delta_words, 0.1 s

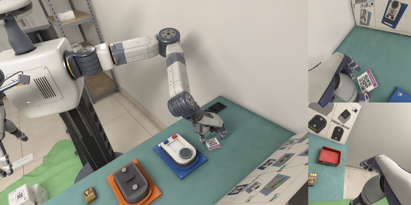R -450 364 348, 0 100 0, 16 0 -99, 96, tips 15 -12 123, 21 106 124, 4 106 125, -13 107 122, -28 104 102. L 127 602 526, 0 100 0, -98 0 -19, 37, tips 15 -11 124, 15 -82 125, 7 -44 74, -10 -40 66, -21 -39 60. Base. Camera 631, -10 59 80, 99 17 0

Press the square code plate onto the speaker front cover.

R right 0 L down 7 near 1 close 5t500494500i500505500m500500500r500500500l500500500 B500500500
